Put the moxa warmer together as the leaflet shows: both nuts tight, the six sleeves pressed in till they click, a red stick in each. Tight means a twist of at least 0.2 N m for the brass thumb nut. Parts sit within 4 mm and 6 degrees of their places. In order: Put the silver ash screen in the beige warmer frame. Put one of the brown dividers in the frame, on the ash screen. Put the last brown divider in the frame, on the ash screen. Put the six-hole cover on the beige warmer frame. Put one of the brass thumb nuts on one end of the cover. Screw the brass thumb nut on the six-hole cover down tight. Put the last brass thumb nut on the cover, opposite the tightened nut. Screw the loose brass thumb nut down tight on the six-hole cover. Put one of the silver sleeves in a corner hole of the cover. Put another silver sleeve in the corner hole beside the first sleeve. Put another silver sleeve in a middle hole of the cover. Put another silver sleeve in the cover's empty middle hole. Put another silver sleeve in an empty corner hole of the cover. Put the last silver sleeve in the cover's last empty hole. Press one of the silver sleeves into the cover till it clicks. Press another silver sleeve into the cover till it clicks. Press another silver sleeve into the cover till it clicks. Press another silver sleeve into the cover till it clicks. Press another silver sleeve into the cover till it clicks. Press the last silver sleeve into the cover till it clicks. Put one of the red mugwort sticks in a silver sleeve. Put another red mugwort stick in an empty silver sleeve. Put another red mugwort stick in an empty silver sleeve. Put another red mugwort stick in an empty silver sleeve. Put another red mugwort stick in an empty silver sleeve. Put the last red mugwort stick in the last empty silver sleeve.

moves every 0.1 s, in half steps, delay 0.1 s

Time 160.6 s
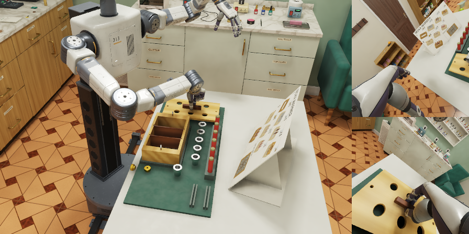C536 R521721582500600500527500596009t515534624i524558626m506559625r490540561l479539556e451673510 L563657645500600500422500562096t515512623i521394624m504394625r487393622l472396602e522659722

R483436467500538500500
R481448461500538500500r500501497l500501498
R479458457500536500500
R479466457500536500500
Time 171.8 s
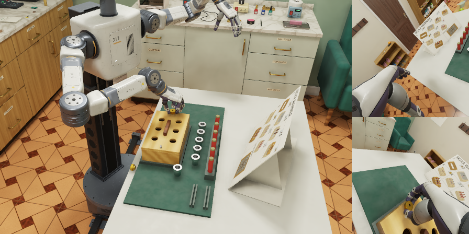C536 R498713555500600502597500525018t515531624i524564625m506563625r490543555l478542551e415668489 L563657645500600500422500562096t515512623i521394624m504394625r487393622l472396602e522659722

R499504502496526499500
R500504500499540502500
R500504500501554503500e536516515
R500504500500566500500
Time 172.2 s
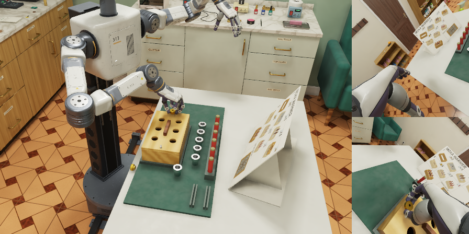C536 R498713555500600500600500496018t515531624i524564625m506563625r490543555l478542551e420670491 L563657645500600500422500562096t515512623i521394624m504394625r487393622l472396602e522659722

R499504502500574500500e560518526
R499504502499578502500
R499504502499580502500
R499504502499574502500e574496537
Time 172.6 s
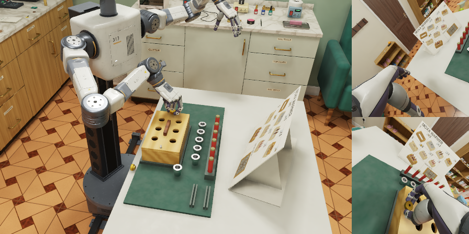C536 R498713555501600501583500444018t515531624i524564625m506564625r490543555l478542551e434675498 L563657645500600500422500562096t515512623i521394624m504394625r487393622l472396602e522659722

R499504502499562502500e566466527
R500504500499538502500t504514496i498491497
hold
Re505494503
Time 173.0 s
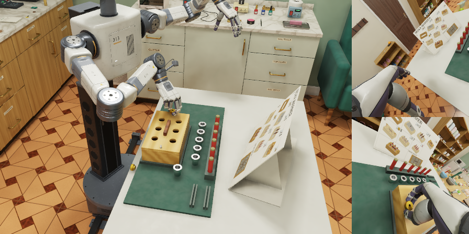C536 R498713555500600500563500422018t515531624i524564625m506563625r490543555l478542551e442671502 L563657646500600500422500562096t515512623i521394624m504394625r487393622l472396602e522659722

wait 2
Rt501511497i499493498m500496498
Rt500504499i500498499m500498499
Rt500499500i500501500m500501500
Rt500497500i500503500m500503500
Rt500495500i500505500m500505500
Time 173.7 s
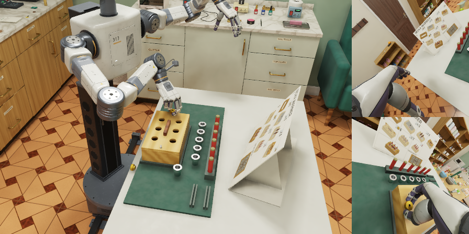C536 R498713555500600500563500422021t516529624i524566625m506564625r490543555l478542551e443670502 L563657645500600500422500562096t515512623i521394624m504394625r487393622l472396602e522659722

Rt500490500i500509500m500510500r500498504l500498503
Rt500492500i500506500m500508500l501497505
Rt499495500m500505500r500498507l501497505
R501500498m500501500l501499505
